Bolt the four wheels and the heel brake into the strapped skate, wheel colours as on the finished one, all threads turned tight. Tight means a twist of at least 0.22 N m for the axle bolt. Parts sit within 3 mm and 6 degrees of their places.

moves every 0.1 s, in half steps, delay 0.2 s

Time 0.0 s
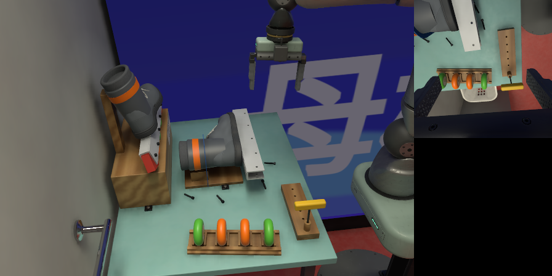C536 R534618469492599488600508498110e628563459

hold
R500496500
R500486500e500486500
R500472500e500468500
R500458500e500458500
R500450500e500458500
R500452500e500460500
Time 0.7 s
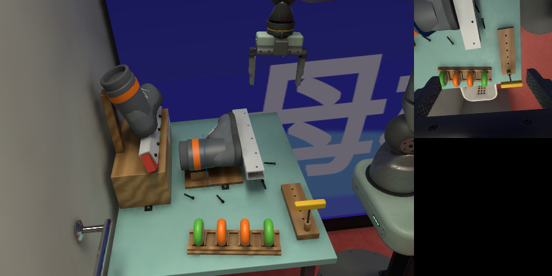C536 R534612469492599488600508498110e628557459

R500458500e500460500
R500458500e500460500
R500460500e500460500
R500462500e500460500
R500462500e500460500
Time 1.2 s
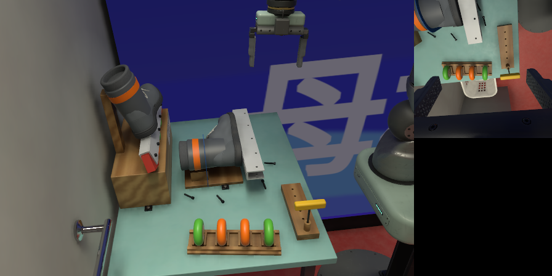C536 R534599469492599488600508498110e627546459

R500462500e500460500
R500460500e500460500
R500462500e500460500
R500472500e500460500
R500486500e500472500
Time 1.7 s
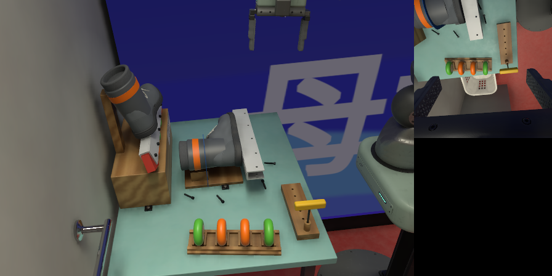C536 R534588469492599488600508498110e627535459

hold
hold
hold
hold
R499498504500500500469
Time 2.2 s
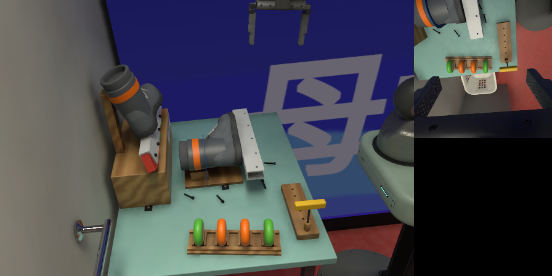C536 R534587469492599488600508498110e627531459

R495500524
R488500548500504500500
R480500572500510497500
R474500588500514497500
R472500600500522497500
R474500604501528496500
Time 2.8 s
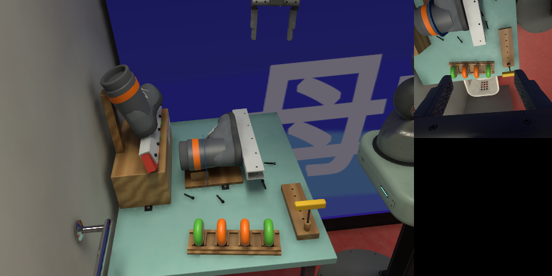C536 R531587482493599488600507493079e620532462

R474500604501530496500
R471500604501530496500
R471500604501530496500
R471502604501530496500
R472510603501532496500
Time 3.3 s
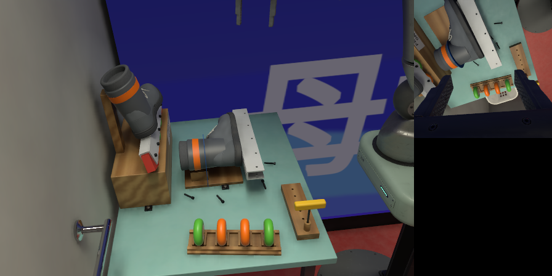C536 R523586511494599490594503467079e602535472

R475520600503532497500
R474540591503530497500
R478560581503530497500
R482580564503530497500
R489592546503530497500
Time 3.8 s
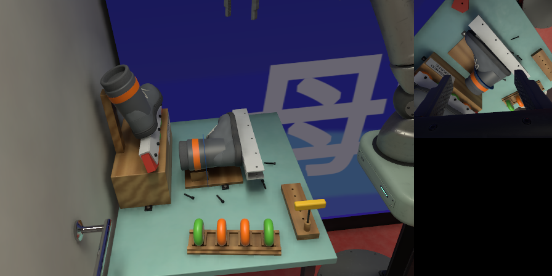C536 R515593538495600493581499441079e586544485

R491598532503530497500
R492602525503530497500
R495604522503532497500
R496604520501532498500
R495604522501530498500e473526519
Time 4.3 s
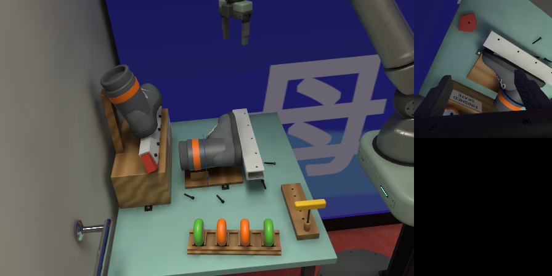C536 R512620549497600495560498420079e578550490

R495604522503530497500e470532522
R495604522503530497500
R496604520503530497500
R496604520503530500500
R495604522503530500500
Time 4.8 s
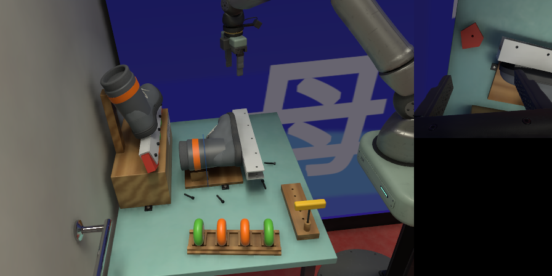C536 R511649555499600497533498406079e568559495

R496604520503526497500
R494604516501520498500
R495600512502512501500
R498592509502506501500
R500572503
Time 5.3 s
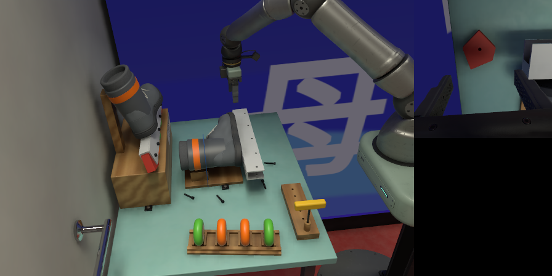C536 R510679560500600499510499400079e558574501

R500550500
R500526500
hold
hold
hold
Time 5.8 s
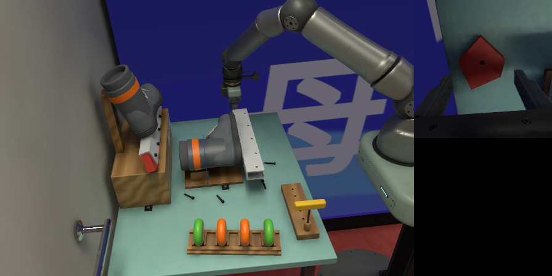C536 R510694561500600500508500400079e555581504

R500514500
R500530500
R498538499
R498538499
R500534500
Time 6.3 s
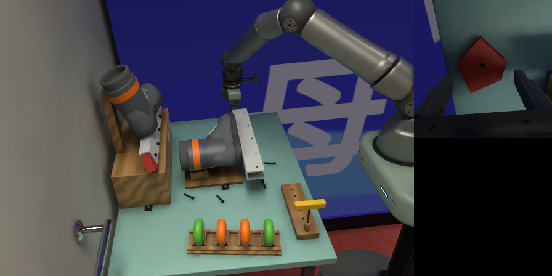C536 R510698561500600500508500400079e554584505

R500526500
R500512500
hold
R500500500
hold
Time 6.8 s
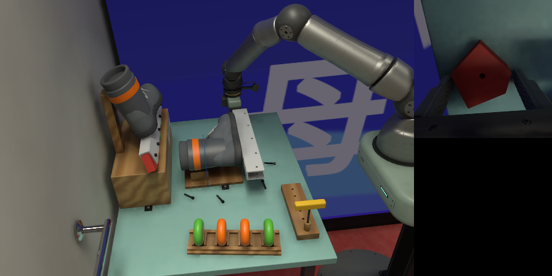C536 R510704561500600500508500400079e552587506

R500500500500500500460
R500500500500500500460
R500500500500500500460
R500500500500500500490
R500496500500500500490
R500476500500500500490
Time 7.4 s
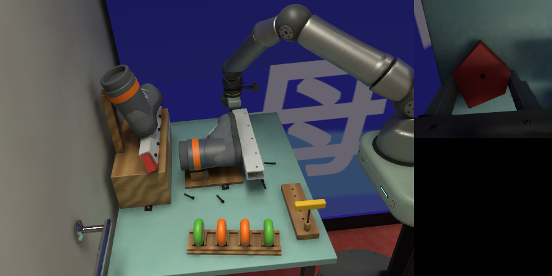C536 R510704561500600500508500400061e552587506

R500450497500498500490
R501424493500492500500e522450484
R501408490500486500500e528440482
R499396489500474500500e533436481
R499394486500464500500
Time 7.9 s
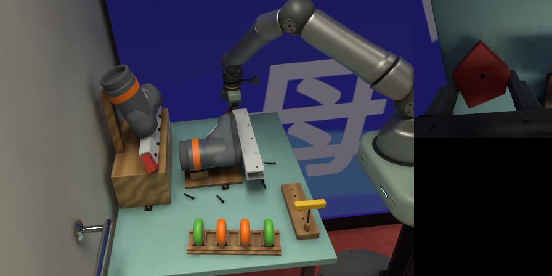C536 R510692560500600500512500401060e557577503

R500394487500458503500
R499394489500456503500
R499392489500456503500
R497394485500454503500
R500396479500454503500
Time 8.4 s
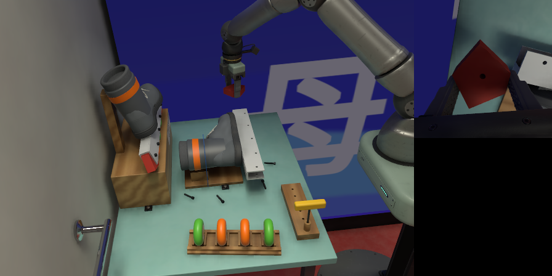C536 R509662556497600500547501412060e568561497

R499400470502456501500
R499412449502456501500
R497428426502456501500
R499450409502456501500
R498470401503454503500
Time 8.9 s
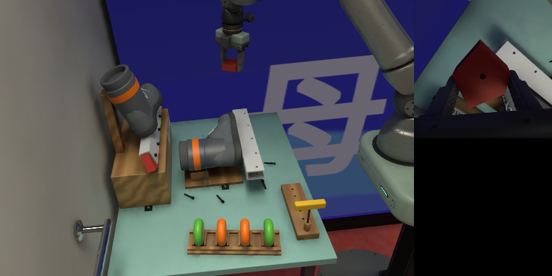C536 R509635546495600500580504440060e579549489

R498486395502454504500
R498496392500456503500
R498500392502456501500
R498500392503456503500
R501500392503456503500
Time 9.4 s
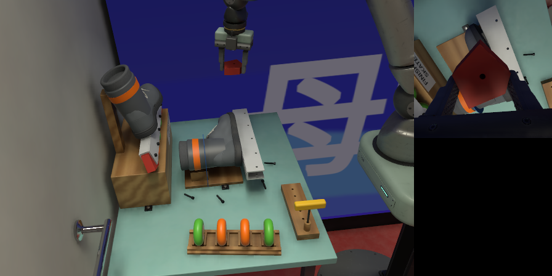C536 R509629518492600499598507480060e589540476

R499500394503454503500
R498500392503454503500
R499504394503456503500
R498516395505456504500
R498532401506456502500
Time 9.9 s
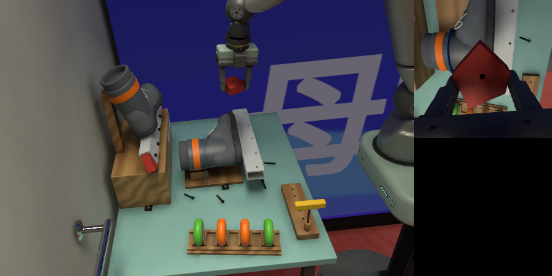C536 R508630488490599499597510524060e596536468

R498552414506456502500
R499572428503456503500e474510499
R499588446503456503500e462516507
R499598465505460504500
R499598473503470503500
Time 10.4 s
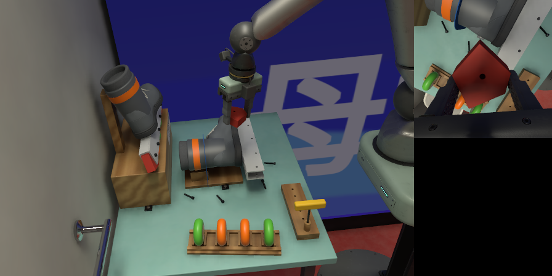C536 R508644464488599499577510563060e591538465

R500590479503478503500
R499570486502488501500
R501548490500496500500
R501524496
hold
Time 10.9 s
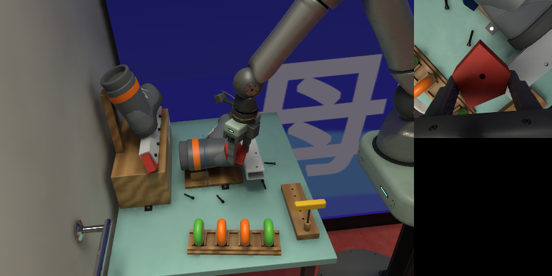C536 R508667457486599499561509578060e578545466

hold
hold
B499500500
B491500500
R500500500 B477500500
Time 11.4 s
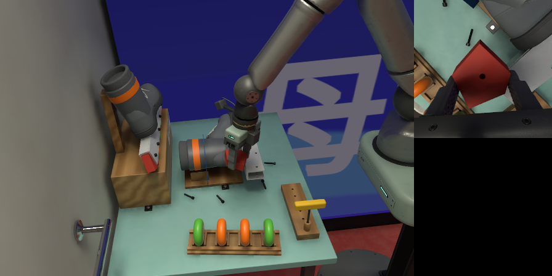C536 R508669457486599499561509578060e578545465

B462501500
B451501501
B447500501
B450501500
B460501500
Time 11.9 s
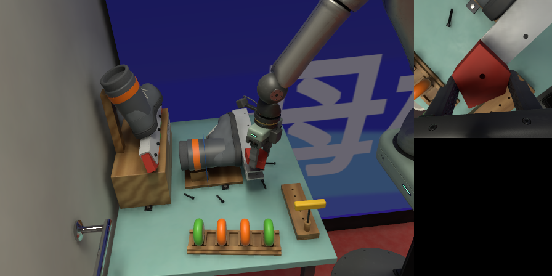C536 R529669458486599499561509579060e598545467

B474500500
B490500500
hold
hold
hold
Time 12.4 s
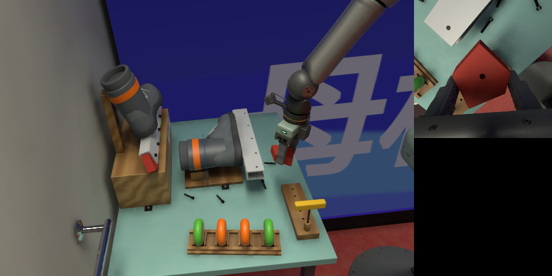C536 R542669459486599499561510579060e611545468

R500498500
hold
hold
hold
R500518500
R499540502
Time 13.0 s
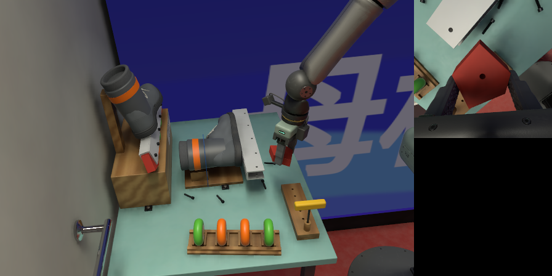C536 R541669459486599499561509579060e611545468

R499556502
R497560500
R490546499
R480528499
R486512501
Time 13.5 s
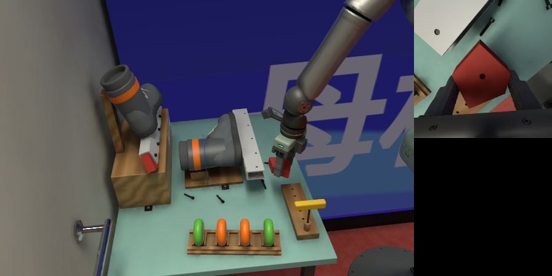C536 R540683459486599499561509579060e601551467

hold
hold
hold
hold
R498500499
R494498498500502497500
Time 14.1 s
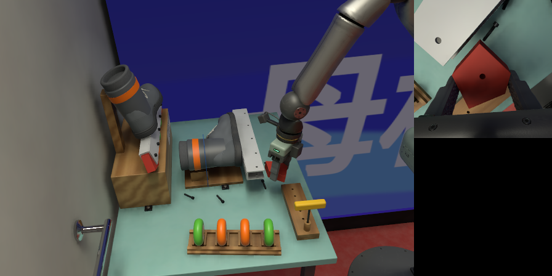C536 R538684459486599499561509579060e599553467

R490498496498502496500
R489498498
R492500501
R496502499
R498502499500500497500
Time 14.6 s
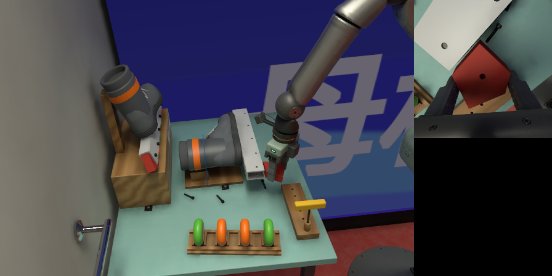C536 R536684459488599498562509578060e598554468

R498502499501500496500
R497500500501500493500
R494498500501500490500
R492498501500500487500
R493498499500500487500
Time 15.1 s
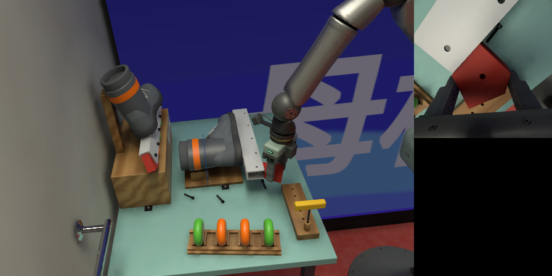C536 R535684459493600499563505578060e596556467

R493498499501500490500
R490498499498500493500
R490498499498500496500
R490498499
R489500498
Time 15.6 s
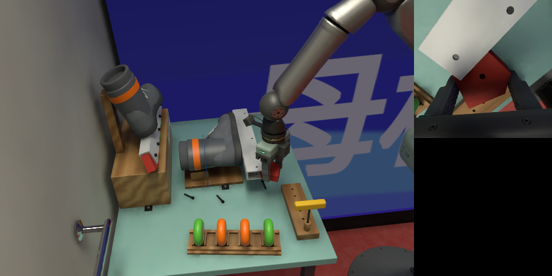C536 R533683459502600499563500578060e593558468

R489500498
R487500500
R487500500
R490500499
R490500499
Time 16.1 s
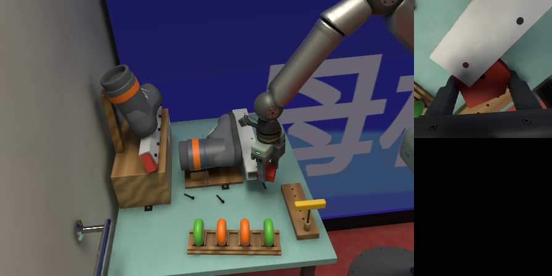C536 R529683458502600499563500578060e591560468

R487500500
R487500500
R490500499
R490500499
R490500499
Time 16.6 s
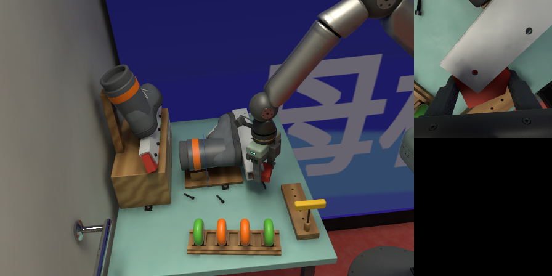C536 R526683458502600499563500578060e590562468

R492500501
R493500499
hold
hold
hold
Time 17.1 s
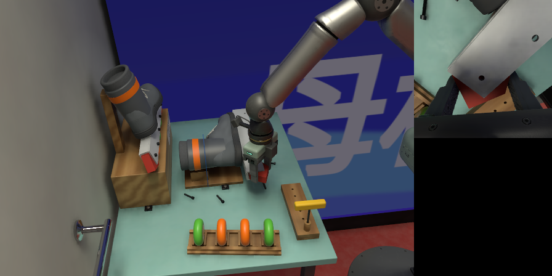C536 R524683458502600499563500578060e589563467

R500500500500500500511
hold
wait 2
R504500498
R516500487
R532500475
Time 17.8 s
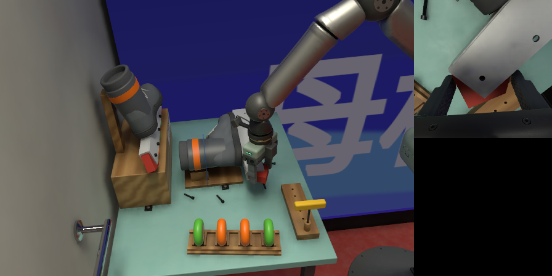C536 R525683458502600499563500578071e589562467

R544498464
R551498459
R546500465
R533500473
R517500486
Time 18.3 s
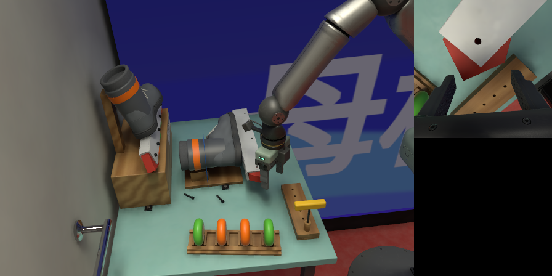C536 R535683450502600499563500578071e594557462

hold
hold
hold
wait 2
R498484517499492504482
R498470536496482510500
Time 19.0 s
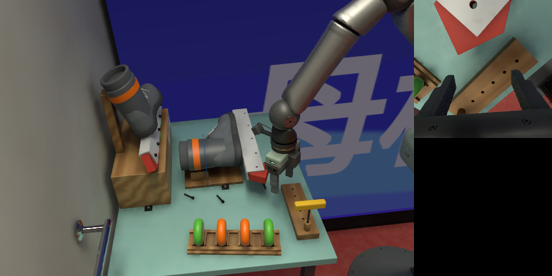C536 R538683447502600499563500578071e595556461

R497464553493470523500
R495468561491458532500
R495476570493454536500
R495486573496454539500
R494494571500454540500
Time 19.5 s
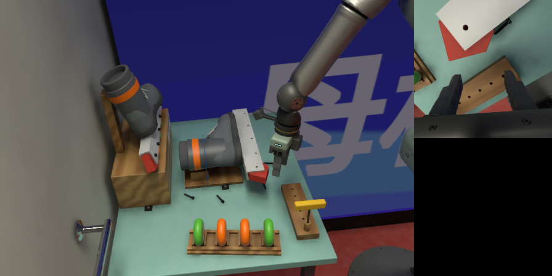C536 R537676460483598492538514591053e607549477

R495502573504454541500
R495514573506456542500
R494522569507458543500
R491536556512460545500
R486550541513464543500e497574592
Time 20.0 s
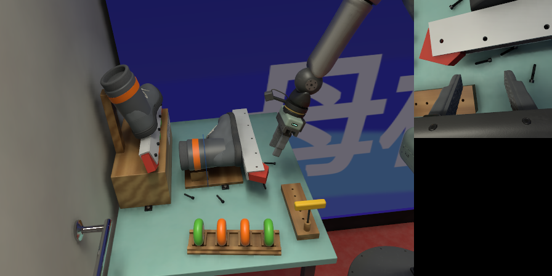C536 R536676479453586480489517598053e617555509

R472562518509474532500e465576559
R457566500506484521500e442570527
R458556490504492511500e444554504
R468538491e457534492
R484518494e477514493
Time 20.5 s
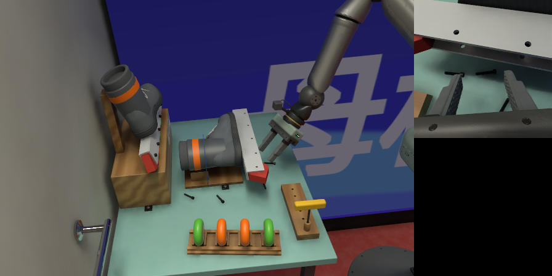C536 R528692485435571472461501592053e608574523

Re493502496
hold
R500500500
hold
hold
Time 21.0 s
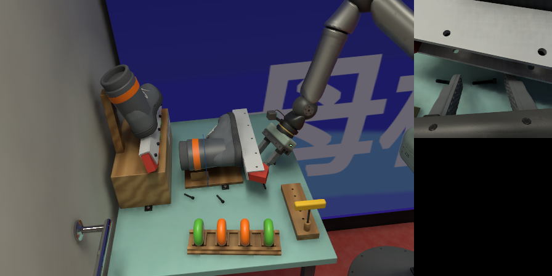C536 R525695484435570472461500592053e605576522

R494518498
R488536495500498500500
R487540494
R490532496
R494518498
hold
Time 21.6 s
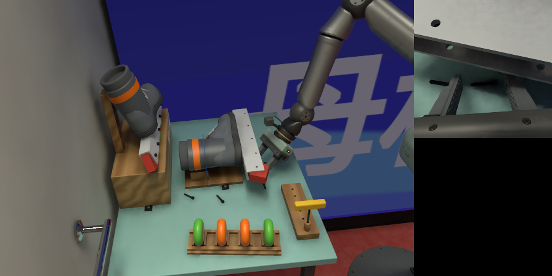C536 R523702483435570472460500592053e600583522

hold
R498500499500500500460
R498500499500500500460
R500500500500500500460
R500500500
hold
R500500500500500500460
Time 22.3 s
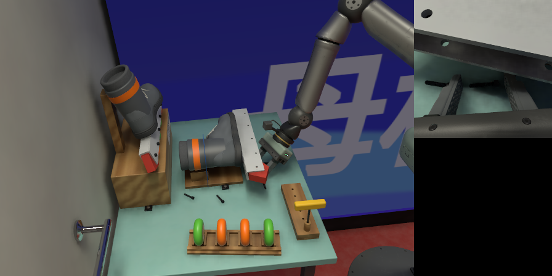C536 R522703483435570472461500592053e599583522

R500500500500500500490
R500500500500500500490
R500490500501502498490
R503472500
R515468495500514497500
R529478494498536496500
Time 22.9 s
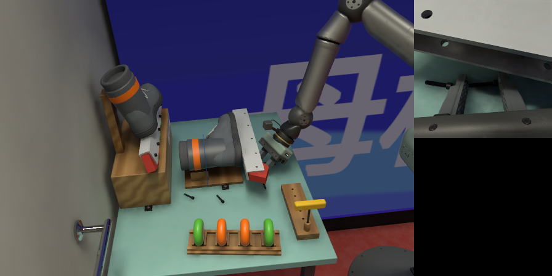C536 R522702483435571473461500592038e600580521

R536488492501550496500
R541492496503554497500
R544492495503554500500e474472417
R544492495503554503500
R541500496502546504500
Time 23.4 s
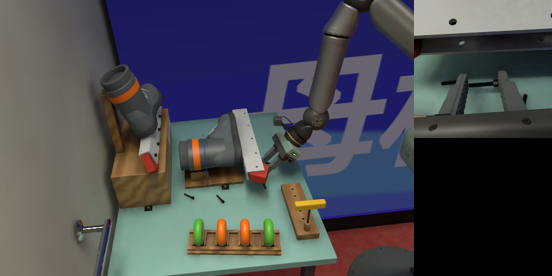C536 R531697481431572498498501600038e594567498

R531512495500528503500
R520520496502512501500
R508520497500504500500
R501516498
R500514500
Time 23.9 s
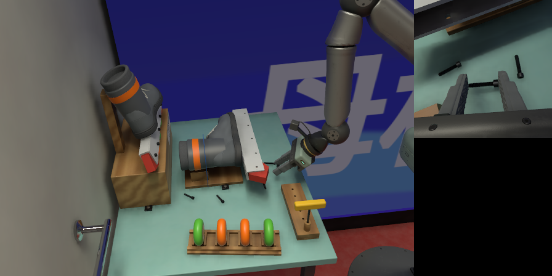C536 R540699480432571519527500596038e588570490

R500514500
R500516500
R500512500
hold
hold
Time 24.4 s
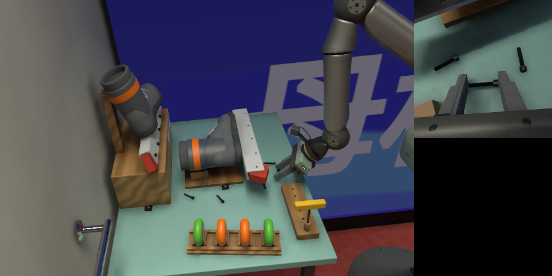C536 R540703480432571519527500596038e585574491

hold
R500500500500500500515
hold
hold
hold
R503492500
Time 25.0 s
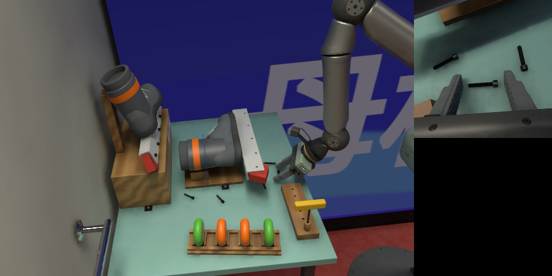C536 R540703480432571519527500596053e585574491

R510474498501496498500
R513468498502484491500
R508478499504466483500
R503490503507452480500
R503494503507448480500
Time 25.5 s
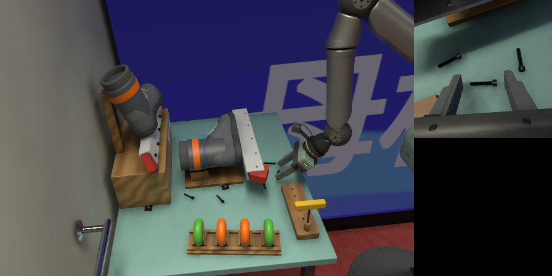C536 R542698480434574514518498598053e592566491

R502494504506448481500
R502494504503446484500
R503496505500446487500
R503496505499446489500
R502496504498444490500
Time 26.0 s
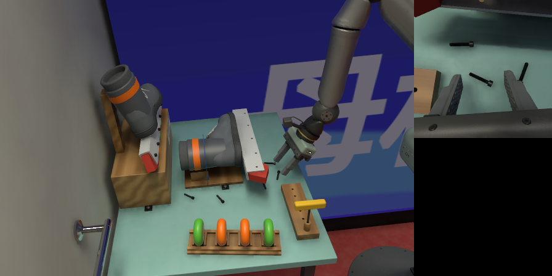C536 R542696481447584488467494594053e602562503

R503494505498444493500
R502492507495444496500e566580626
R500492506493444499500
R502492507490444502500
R505492507489446504500
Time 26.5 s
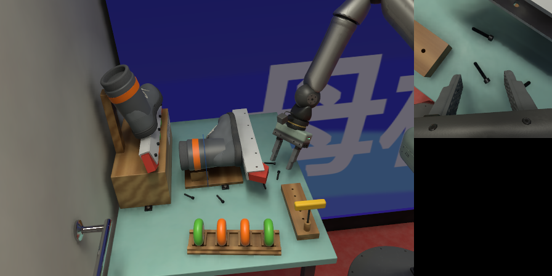C536 R543695482467587463423498564053e618579534

R502500507489454504500
R499512507490468502500
R497514503494484500500
hold
R500502497500498500500
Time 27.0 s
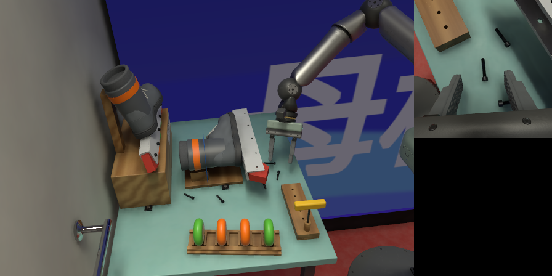C536 R543695485484582445404500529053e624601547

hold
R500500500
R500510497500502500471
R497528492500504500500
R495538488
